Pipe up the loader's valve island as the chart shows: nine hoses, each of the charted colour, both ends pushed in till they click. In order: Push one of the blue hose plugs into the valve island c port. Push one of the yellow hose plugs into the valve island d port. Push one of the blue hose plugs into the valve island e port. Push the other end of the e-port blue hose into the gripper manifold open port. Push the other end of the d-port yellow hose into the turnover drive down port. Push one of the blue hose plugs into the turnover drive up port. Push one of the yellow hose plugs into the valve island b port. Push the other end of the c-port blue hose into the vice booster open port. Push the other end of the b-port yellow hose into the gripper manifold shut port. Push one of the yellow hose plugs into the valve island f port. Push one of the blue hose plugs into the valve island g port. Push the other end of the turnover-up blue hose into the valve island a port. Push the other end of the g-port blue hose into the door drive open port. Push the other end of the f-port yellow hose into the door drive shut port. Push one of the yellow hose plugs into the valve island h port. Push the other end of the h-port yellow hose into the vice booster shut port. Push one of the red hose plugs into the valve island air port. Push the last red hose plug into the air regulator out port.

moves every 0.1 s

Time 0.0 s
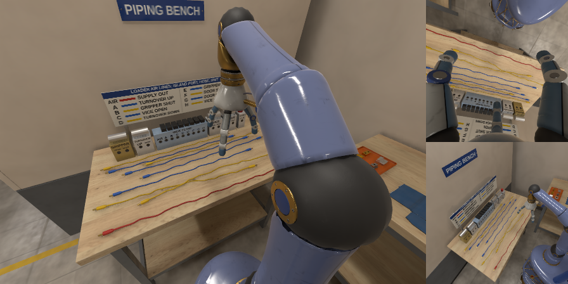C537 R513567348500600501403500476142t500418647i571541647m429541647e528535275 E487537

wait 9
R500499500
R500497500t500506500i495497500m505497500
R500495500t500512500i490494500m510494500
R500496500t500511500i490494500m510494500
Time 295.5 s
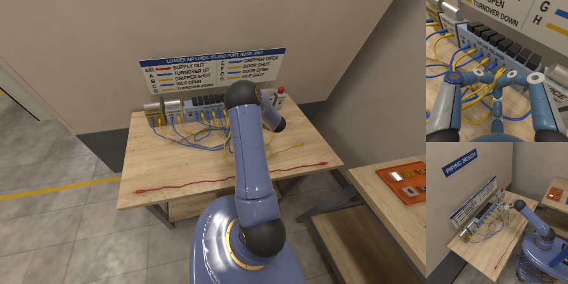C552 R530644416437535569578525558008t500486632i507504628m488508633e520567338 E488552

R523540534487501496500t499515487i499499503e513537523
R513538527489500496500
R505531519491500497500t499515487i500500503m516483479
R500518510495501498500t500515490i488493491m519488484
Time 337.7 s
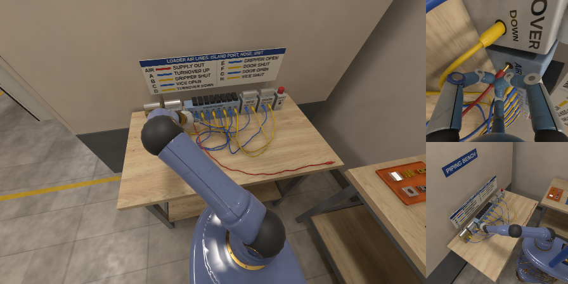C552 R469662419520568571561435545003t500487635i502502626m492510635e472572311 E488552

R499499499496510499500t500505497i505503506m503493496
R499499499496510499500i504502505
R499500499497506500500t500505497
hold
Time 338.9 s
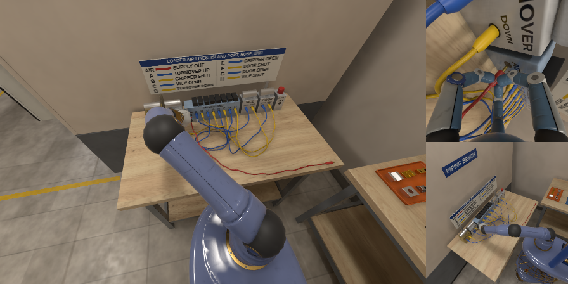C552 R468660419526568568566436539008t500487635i508504631m490509635e471573311 E488552

hold
R499500501
R498500502
R498499503
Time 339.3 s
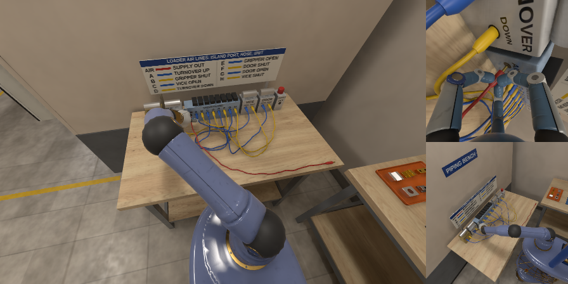C552 R468661419526568568566435539008t500487635i508504631m490509635e471573311 E488552

R499499504
R500499504
R500499504
R500499505
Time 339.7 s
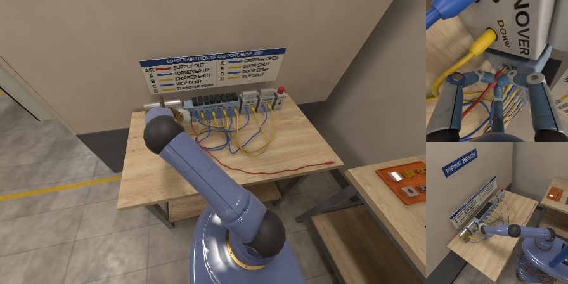C552 R468660420526568568566435539008t500487635i507504630m490509635e471573312 E488552

R499499505i499500500
Rm507493495
Ri499499500
Rt500507496
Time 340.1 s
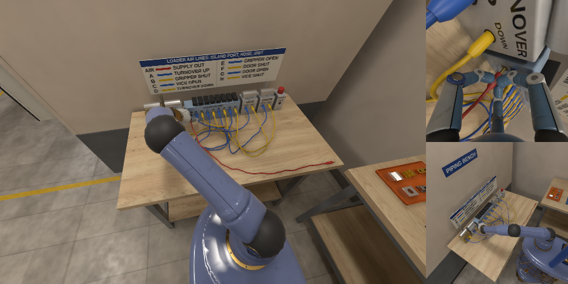C552 R467660421526568568566436539007t500487635i507504630m489509635e472574313 E488552

hold
hold
R501499500
R501500499
R502502498504501501500t500506496
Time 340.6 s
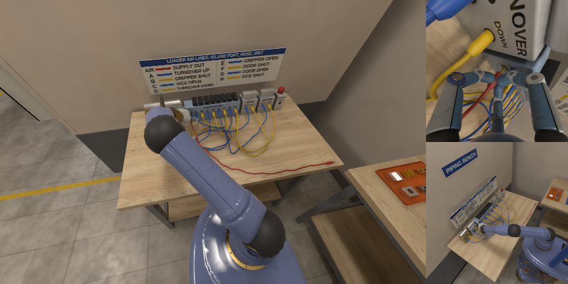C552 R468660421526568568566436539007t500487635i507504631m490509635e472573312 E488552

R502503498507500502500i500500501m505494495
R501501498505500501500t500505496m505494496
Ri501501501m504494496
Rt500505497
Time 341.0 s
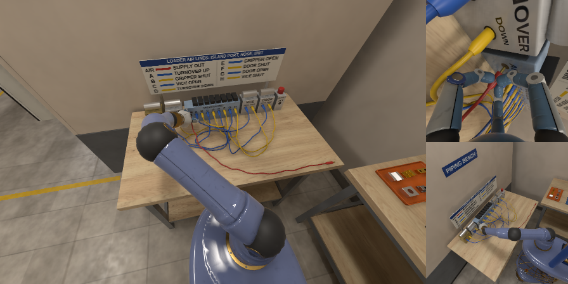C552 R468661420525564573567434535008t500487635i507504631m490509635e468575309 E488552

hold
hold
hold
R499500500
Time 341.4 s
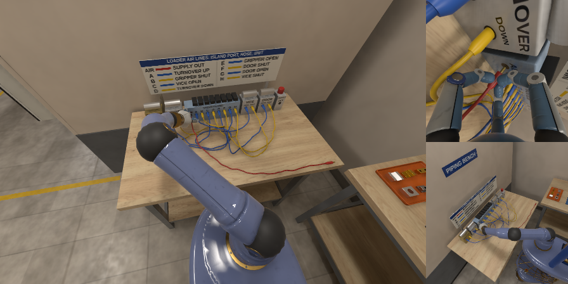C552 R468661420525564573567434534008t500487635i508505631m490509635e468576309 E488552

R499500501
R499500503
R500499504
R500498504
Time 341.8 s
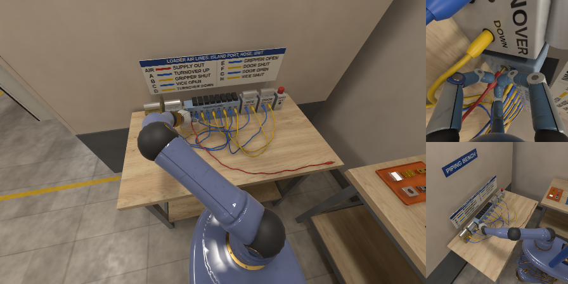C552 R468661421525564573567434535008t500487635i508505631m490509635e468576309 E488552

hold
hold
hold
R500501502506498499500
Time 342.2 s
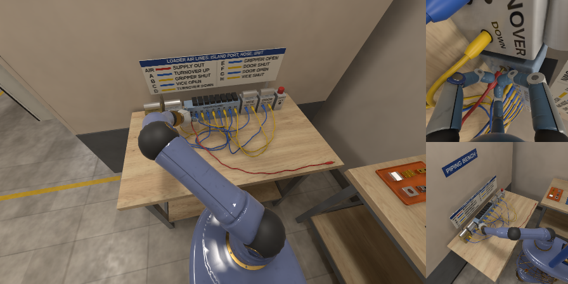C552 R468660422525563573567434534008t500487635i508505632m490509635e468576310 E488552

R501502503512496498500
R500502503515495496500
R500501503515494496500
R499499503510496497500t500505496m505494496
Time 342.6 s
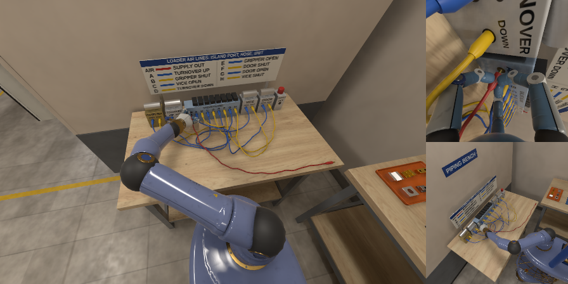C552 R467661423521547586561425526008t500487635i508505632m490509635e455592298 E488552

Rt500506496i499499499m506493496
Ri498499499
Rt500507496m507493495
Ri498499499
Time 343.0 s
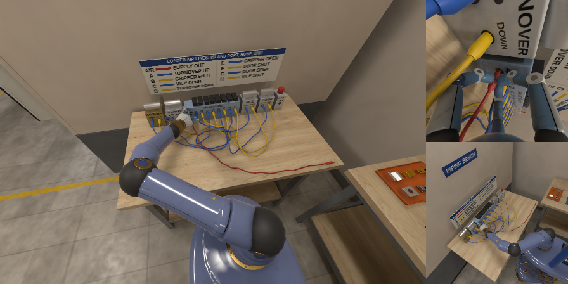C552 R467660423521545587561424525007t500486635i506504631m490510635e453596296 E488552

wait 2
Rt500506496i501500500m505494496
Rt500501497i505502501m500496497
Rt500496498i509505502m495500498
Rt500494499i510506502m493501498
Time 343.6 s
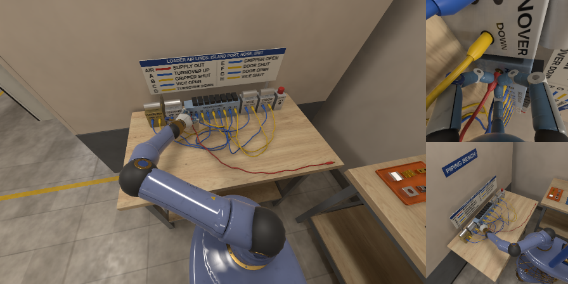C552 R467660423521545587561424524011t500485634i510506631m489509633e453596296 E488552

Rt500494499m493501499
Rt500495499m495501500
Ri503502501m498500500
Rt500498499i504502501m498500500
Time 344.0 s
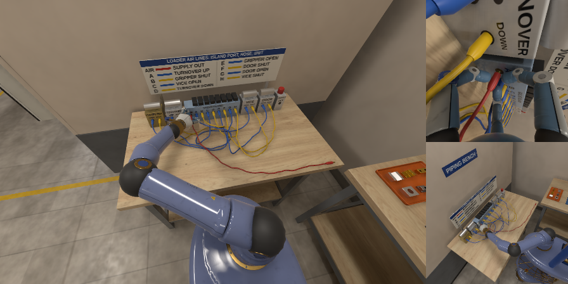C552 R467660423521545587561424524023t500479632i515509632m484510632e453596296 E488552

R501500499500496497500
R502502498501487491500m498500501
R503502498502481486500t500501500i504501501
R504500498503479485500i501500500
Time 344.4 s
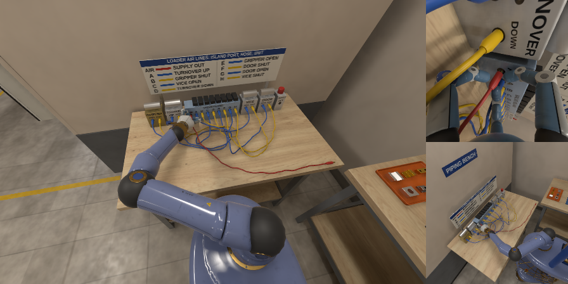C552 R467661423514543589550419531026t500478632i518510632m483509632e450607290 E488552

R504500498503479485500i499500500m499502501e497574481
R502500498503478485500t500501501e505573489
R501501497503477484500e509554498
R502501498504477484500m501500500e509535504
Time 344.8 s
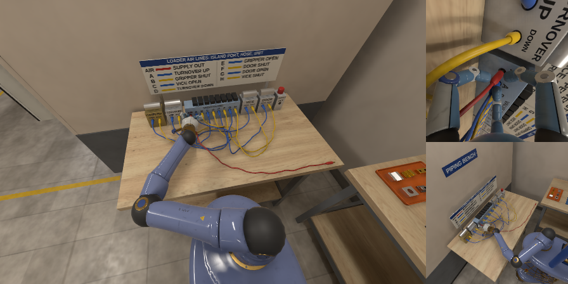C552 R468662421494539592518410539026t500479632i518511633m482510633e450633285 E488552

R502500498503482488500
R501500499502491494500e504510504
hold
hold
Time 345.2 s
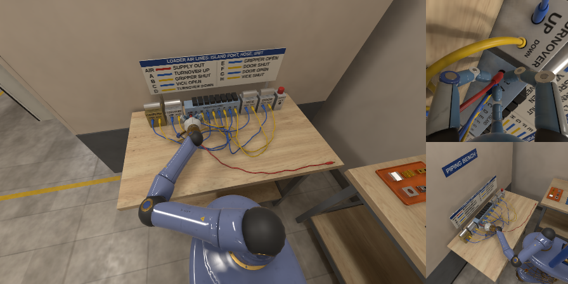C552 R468662420481537591497407537025t500480633i518511632m483510633e452639287 E488552

hold
R500501499
R500502499t500503500i498498500m502498500e498495499
R500501499t500505500i496497500m504497500e498494500
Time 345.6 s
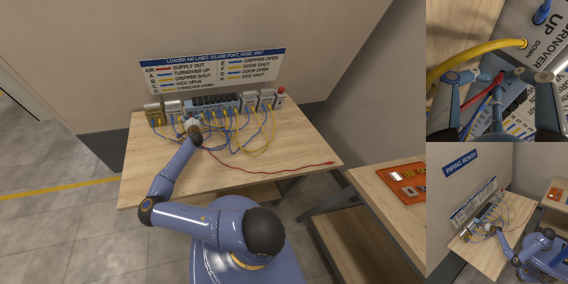C552 R468663420481537591497407537022t500481633i517510633m484509633e452638287 E488552

Rt500505500m504497500
Rt500504500i496498500m505498500
Rt500504500i496498500m505498500
Rt500504500i496498500m505498500
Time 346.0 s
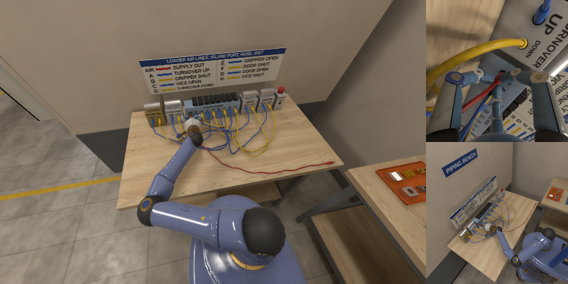C552 R468663420481537591497407537011t500486633i512507633m489507633e452637287 E488552

Rt500499500i496498500m500500499
Rt500501499i499500500m501499499
Rt500507495i492495494m510494493
Rt500513492i486492488m516491488
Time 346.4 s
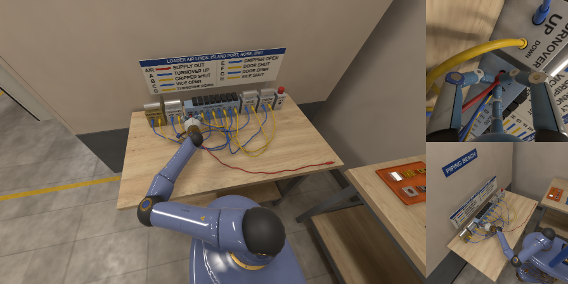C552 R468662420481537591497407537010t500487633i511506633m489507633e452637287 E488552

Rt500513492i485491487m517490487
R500501502t500512492e500497503
R499501504t500513491i482490485m519489484e499492505
R499502506t500514489i481489483m521488482e499490507
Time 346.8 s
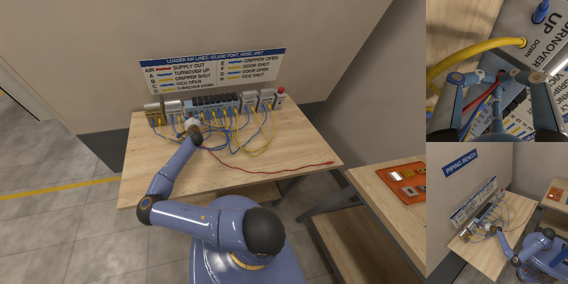C552 R468662421481537591497407537009t500488632i511506633m489507633e451636287 E488552

R498502507499499500500t500516488i479488481m522487480e499490507
R498502509e500493507
R497502510
R497502511
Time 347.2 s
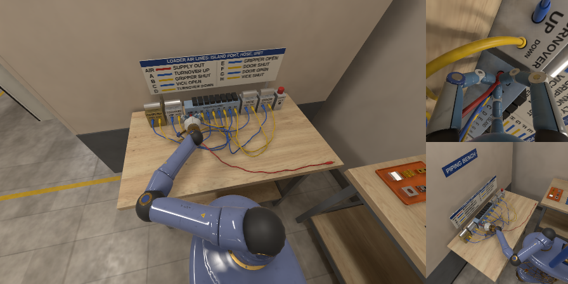C552 R467662423481537591497407537009t500488632i511506632m489507632e451633290 E488552

R498502510
hold
hold
R499503504
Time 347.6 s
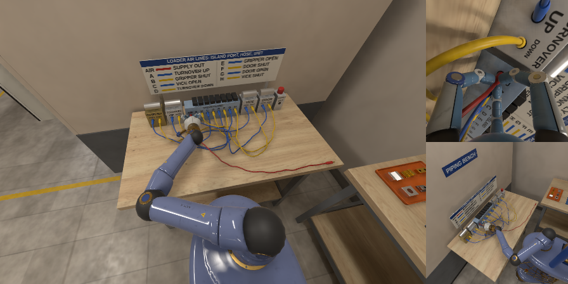C551 R467662423481537591497407537009t500488632i511505632m489506632e451633290 E488552

R500503499
R500502499
R500502500
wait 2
R500500500500500500500
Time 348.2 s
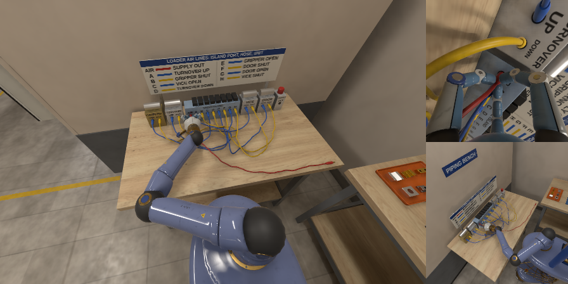C552 R467662422481537591498407537009t500489632i511506633m489507633e451633289 E488552

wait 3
Rt500514489i480488481m521487481
R500501499t500507494i487493489m513492489
R500502499499500499500t500497499i500500497m500499497
Rt500491501i506504500m494502500
